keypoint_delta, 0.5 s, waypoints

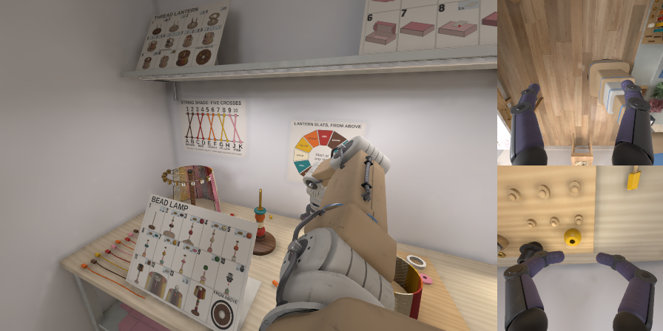R 289 518 686, 19 93 31, -85 0 52, 45, tips 0 -31 130, 0 31 131. L -518 297 -282, 0 100 0, 36 0 93, 126, tips 0 75 146, 0 -74 147. Base. Head -69 19. Camera 593, 0 33 95, 100 0 0

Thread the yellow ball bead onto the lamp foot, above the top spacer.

R518552507509500488509501504t500500501i500501500 L500500500 B500500500 E500501
